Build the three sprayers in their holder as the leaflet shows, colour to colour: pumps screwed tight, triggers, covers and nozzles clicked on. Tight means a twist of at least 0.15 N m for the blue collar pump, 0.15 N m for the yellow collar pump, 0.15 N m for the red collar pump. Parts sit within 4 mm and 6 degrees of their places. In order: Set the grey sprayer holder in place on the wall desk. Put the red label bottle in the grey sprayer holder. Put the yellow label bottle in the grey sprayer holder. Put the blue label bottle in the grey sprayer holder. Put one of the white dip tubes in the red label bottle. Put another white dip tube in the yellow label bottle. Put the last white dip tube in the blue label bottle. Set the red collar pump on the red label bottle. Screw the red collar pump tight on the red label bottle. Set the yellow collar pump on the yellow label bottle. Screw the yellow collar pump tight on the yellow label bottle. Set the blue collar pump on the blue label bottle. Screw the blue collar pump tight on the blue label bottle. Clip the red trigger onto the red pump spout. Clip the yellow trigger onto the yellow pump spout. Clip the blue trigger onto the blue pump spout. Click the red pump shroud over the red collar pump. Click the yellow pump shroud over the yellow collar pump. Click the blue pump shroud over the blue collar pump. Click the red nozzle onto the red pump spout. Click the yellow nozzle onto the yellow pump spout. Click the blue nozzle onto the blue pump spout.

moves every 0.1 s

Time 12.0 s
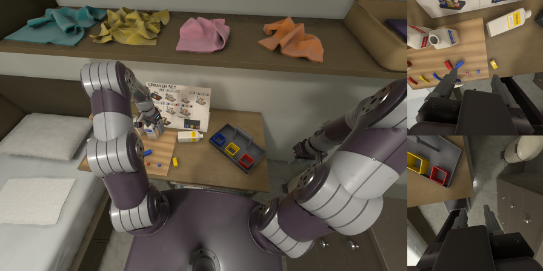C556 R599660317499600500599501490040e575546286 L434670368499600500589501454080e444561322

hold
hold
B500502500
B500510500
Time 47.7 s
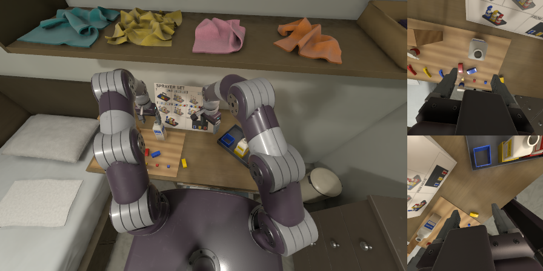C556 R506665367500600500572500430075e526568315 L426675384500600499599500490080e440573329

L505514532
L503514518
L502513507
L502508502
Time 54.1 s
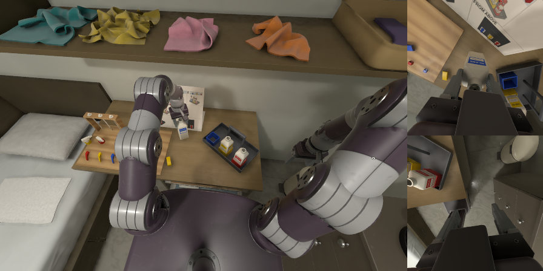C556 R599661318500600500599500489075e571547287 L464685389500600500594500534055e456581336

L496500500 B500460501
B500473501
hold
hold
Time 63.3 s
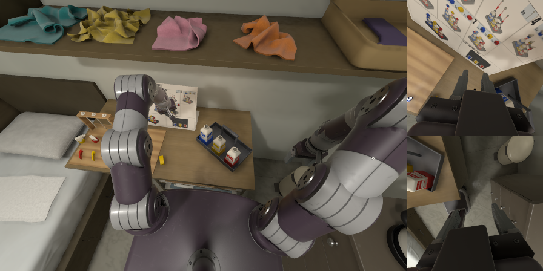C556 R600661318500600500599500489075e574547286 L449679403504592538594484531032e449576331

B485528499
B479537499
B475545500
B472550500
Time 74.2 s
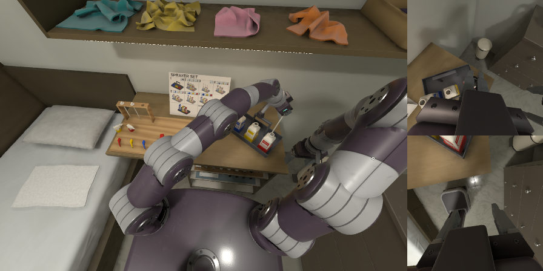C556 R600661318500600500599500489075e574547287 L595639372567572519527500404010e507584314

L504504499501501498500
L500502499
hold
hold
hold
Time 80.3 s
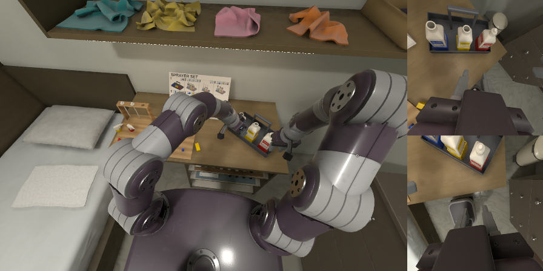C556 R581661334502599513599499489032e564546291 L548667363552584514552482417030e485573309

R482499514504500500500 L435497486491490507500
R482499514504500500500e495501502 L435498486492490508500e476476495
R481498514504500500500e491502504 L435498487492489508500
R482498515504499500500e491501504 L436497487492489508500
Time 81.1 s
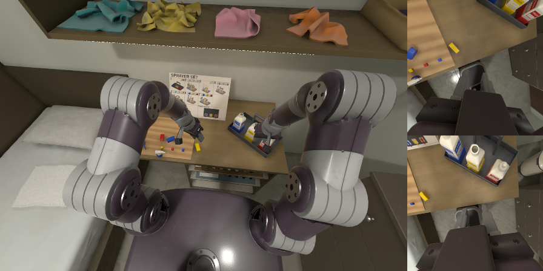C556 R565661348503597525599500489032e556548296 L489665351530595508581479445030e463557302

R482499514504500500500 L436497487495488508500
R482499514504500500500 L436497487495488509500
R482499514504500500500 L436497486494488509500
R482499514504500500500 L436496487495488509500
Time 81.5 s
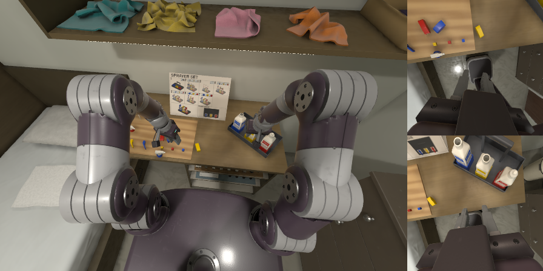C556 R557661355503595530599500489032e552550298 L461664345519598505591484462030e453553299

R482499514504499500500 L436496487496488509500
R483499514504499500500 L436496487496488509500
R483499514504500500500 L436495487496488509500
R484499512504500500500 L443495488497489509500
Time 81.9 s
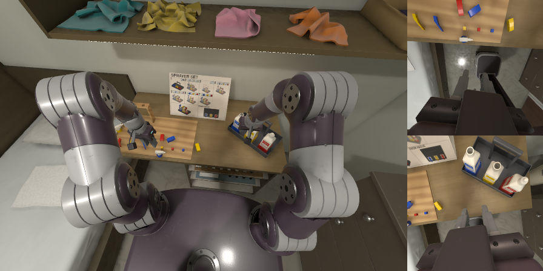C556 R549661362504594535599500489032e548552300 L433662339507600502598493480030e444551296

R487499509503500500500 L454496490498491507500
R492499505502500500500 L470496493498494505500
L487498496
hold
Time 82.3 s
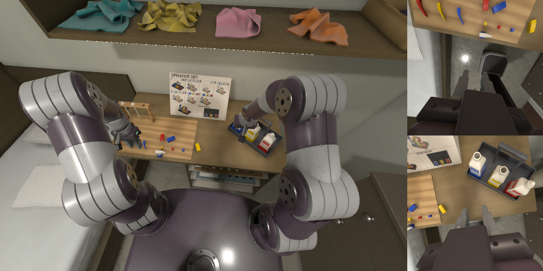C556 R545661365504592538599500489032e546553300 L420661336501600500599499490030e440551296

L501499499
L501499499500500501500
hold
L500499499
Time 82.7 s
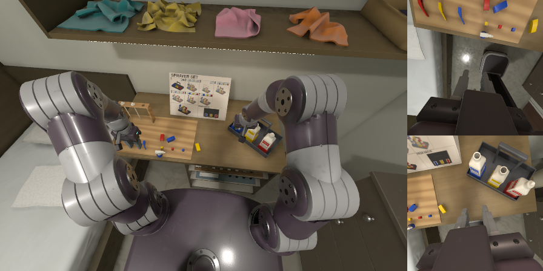C556 R545661365504592538599500489032e546553300 L419661336500600499599500490030e440551296

hold
hold
R502499499 L502499499
hold
hold
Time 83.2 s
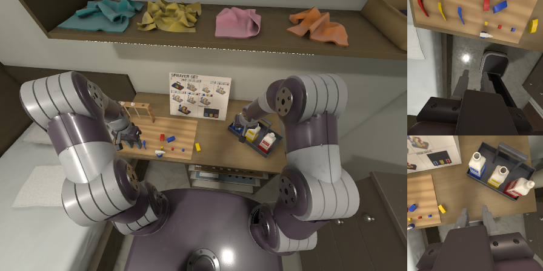C556 R546661365504592538599500489032e546553300 L420661337500600499599500490030e440551296

L501499499
hold
hold
B501505500
B502513500
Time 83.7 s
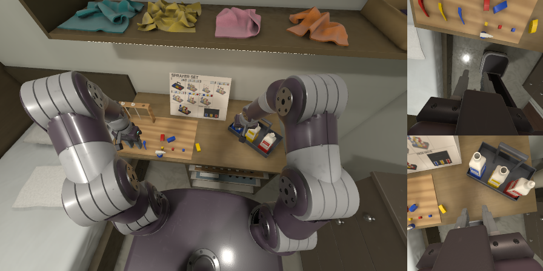C556 R545661365503592538599501489032e546553301 L419660337500600499599500490030e440551296

R498500499 B503521500
B504530500
B505538500
B506545500
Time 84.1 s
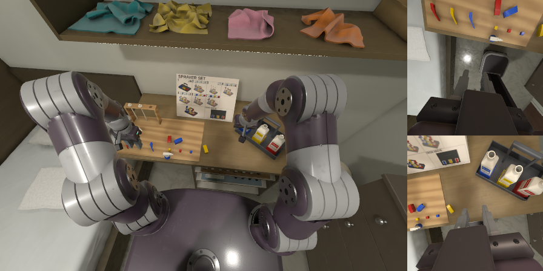C556 R545661365504592538599500489032e548553300 L419661337500600499599500490030e442551295

B507552499
B508557499
B509561500
B509565500
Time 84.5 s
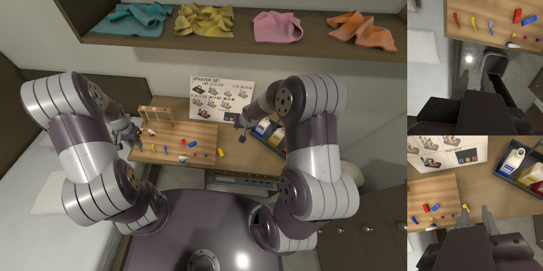C556 R545661365504592538599500489032e549553300 L420661337500600499599500490030e444551295

B509567499
B509568499
B509567500
B509565500
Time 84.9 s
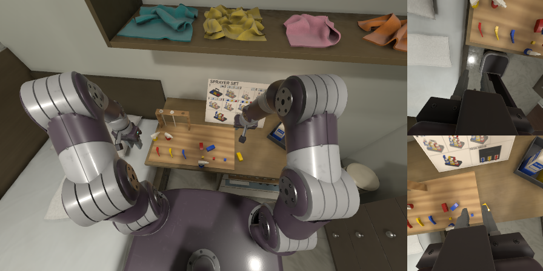C556 R546661365504592538599500489032e547553300 L420661337500600499599500490030e441551296

B509563500
B508559499
B508554499
B507548500
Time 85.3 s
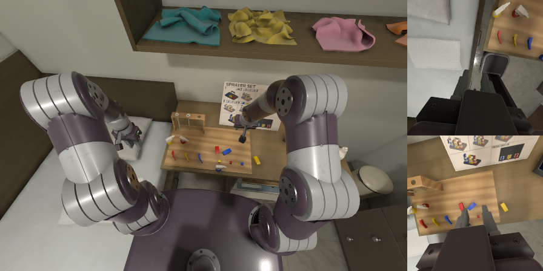C556 R546661365504592538599500489032e550553299 L420661337500600499599500490030e444551295

B505540500
B504533500
B504525500
B503516500
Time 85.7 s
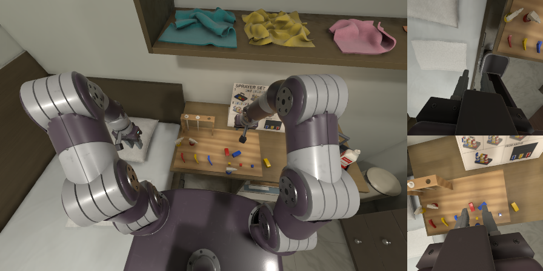C556 R547661365504592538599500489032e549553300 L421661337500600499599500490030e443551295

B501507500
hold
hold
hold
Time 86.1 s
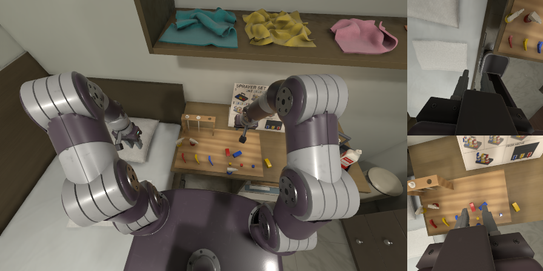C556 R546661365504592538599500489032e546553300 L420660337500600499599500489030e440551296

hold
hold
hold
hold
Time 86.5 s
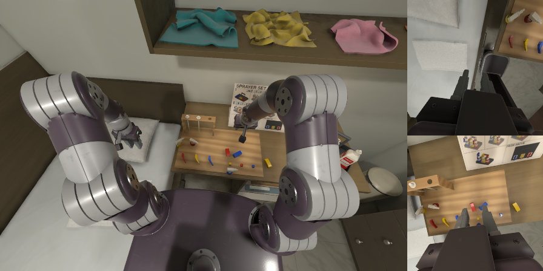C556 R546661365504592538599500489032e547553300 L420661337500600499599500490030e441551296

hold
R486502506503500500500
R469505515506500499500
R454507521508500499500
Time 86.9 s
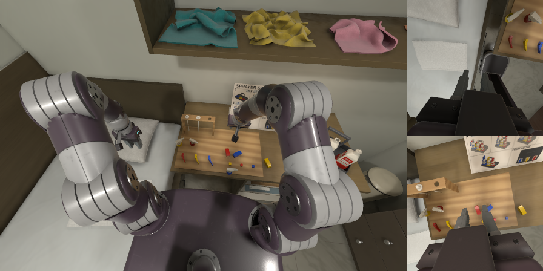C556 R536663370505590543599500489032e543557300 L420661337500600499599500490030e440551296

R444507524510500499500
R441507524511499499500
R441507525512499499500
R441508526512499499500
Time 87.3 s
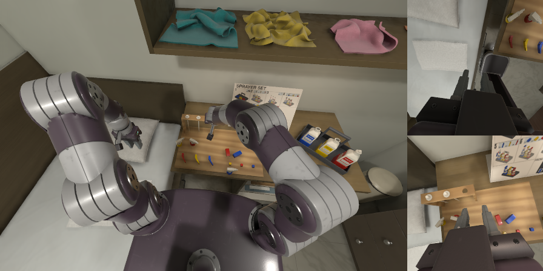C556 R511666381507582557599499489032e530572300 L420661337500600499599500490030e441551296

R443509527512499500500
R451511528511499500500
R461514527510499500500
R477513521507499500500
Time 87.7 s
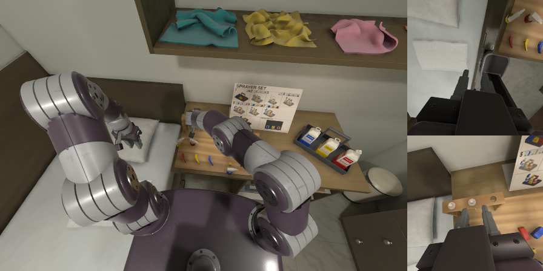C556 R491672393508573568599499490032e518590304 L420661337500600499599500490030e441551295

R491510514505499500500
R498505508
R501502503
R501501500
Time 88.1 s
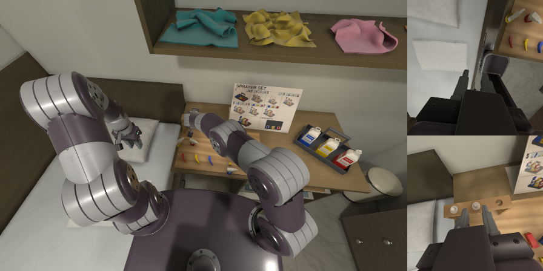C556 R490675397507571570600500490032e516596307 L420661337500600499599500490030e441551295

hold
hold
hold
hold
R503504507
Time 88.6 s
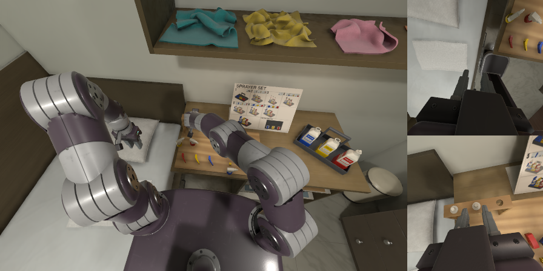C556 R490675397507571570600500490032e516596307 L420661337500600499599500490030e441551296

R504510515
R504514517
R502514514501501501500
R502510509
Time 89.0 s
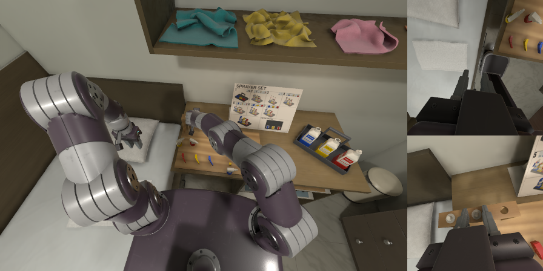C556 R491681404507571570599500489032e516603312 L420661336500600499599500490030e441551295

R502504504
R501501501
hold
hold
hold
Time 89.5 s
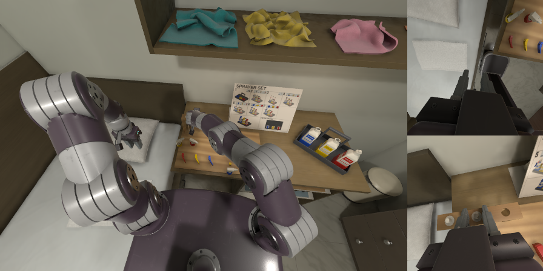C556 R491682405507570571599501489032e516606313 L420661337500600499599500490030e441551295

R501499499500500500468
hold
hold
hold
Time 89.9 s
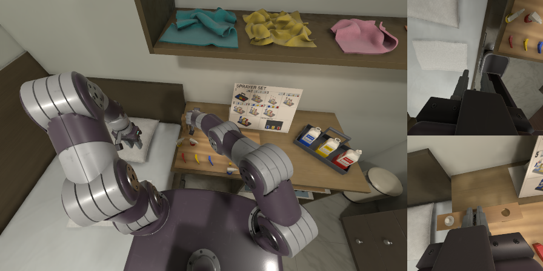C556 R491682405507571571599500489010e516606313 L420661336500600499599500490030e441551295

R501492499
R501479499
R501466499
R501455498
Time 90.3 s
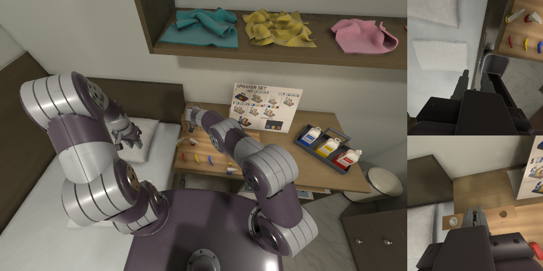C556 R491674405507570571599501490010e517599312 L420661336500600499599500490030e441551295

R501449499
R501448499
R501450499
R501451500
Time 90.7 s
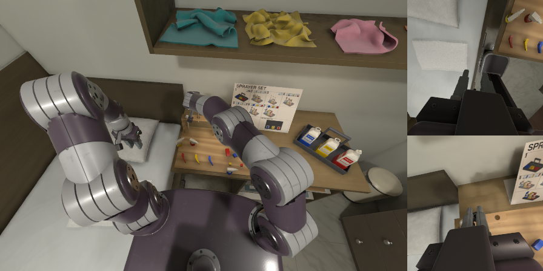C556 R491655405507570571599501490010e518584309 L420661337500600499599500490030e441551295

R502458497
R503471492499499499500
R512483485497500498500e506478492 Le500501500
R526491478495502497500
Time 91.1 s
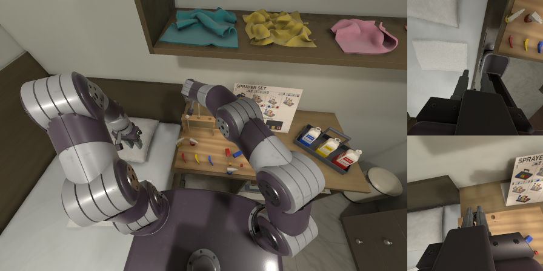C556 R492640403507571570600499490010e520573306 L420661336500600499599500490030e441551295

R538495475494504497500
R545499475493506496500
R549500476493507496500
R550501477493507497500
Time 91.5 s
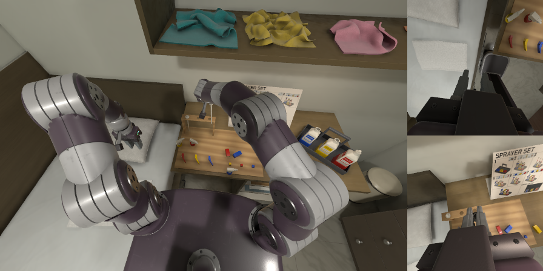C556 R511639392516577562598493483010e528565300 L420661337500600499599500490030e441552295

R550501478493508497500
R551501478493509497500
R551501479494509498500
R551501480495509498500
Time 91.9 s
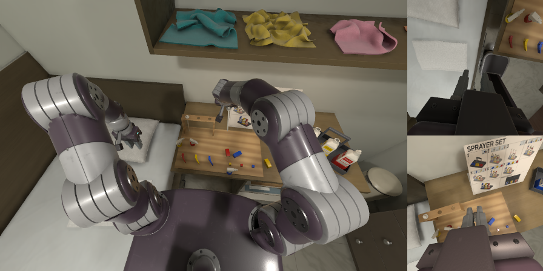C556 R533640383525582552595488473010e537559295 L420661337500600499599500490030e441552295

R551501479495510498500
R551501479495511499500
R551501480496511499500
R550500480496512499500
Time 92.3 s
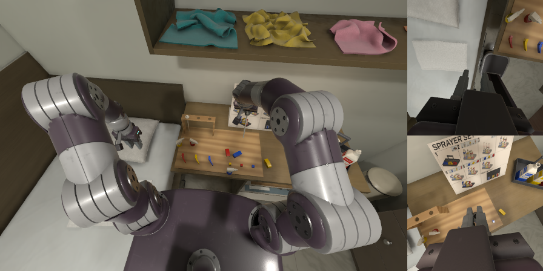C556 R555640375533584542590484460010e544556292 L420661337500600499599500490030e441552296

R550500480496512499500
R551500480497512500500
R551500481498512500500
R551500481498513499500
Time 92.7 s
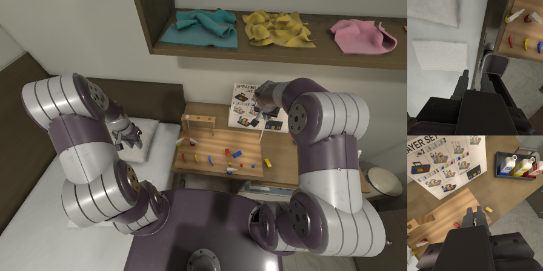C556 R577641367539586532582483445010e551554290 L420661337500600499599500490030e441552296

R550501481498513499500
R550501482499513500500
R551500484499513500500
R551500485500513499500
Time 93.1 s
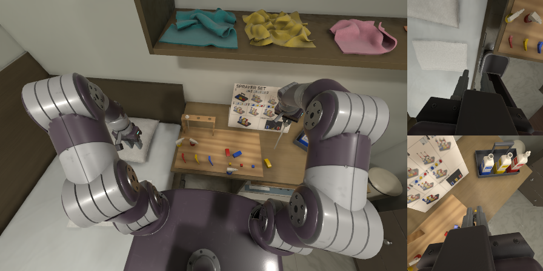C556 R598641360544587522570482431010e559555291 L420661337500600499599500490030e440552296

R551500486501513499500
R552500487501513499500
R552500488502512499500
R552500490502511499500
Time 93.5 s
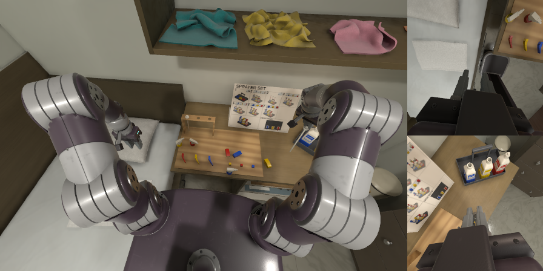C556 R621642355548587515556483419010e568557293 L420661337500600499599500490030e440552296

R552500492503511498500
R552500494504510497500
R552500496504509497500
R553499498504509496500
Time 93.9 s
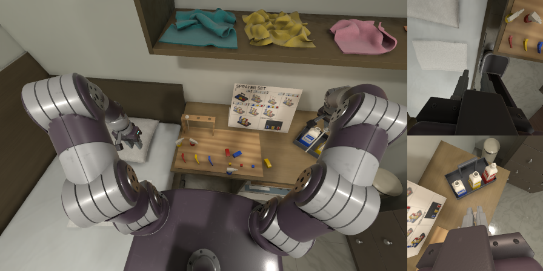C556 R643642353551585511543486411010e578562296 L420661337500600499599500490030e440552295

R553499501505508495500
R552499504506507495500
R552498506507506494500
R552497509508505493500
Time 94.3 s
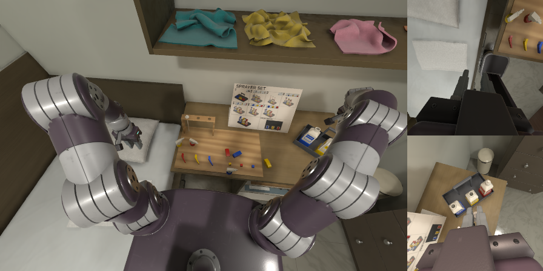C556 R666642355557581511532491406010e590571300 L420661337500600499599500490030e440552295

R550498513508504492500
R545498517508503491500
R534499518508501492500
R520500515506500494500
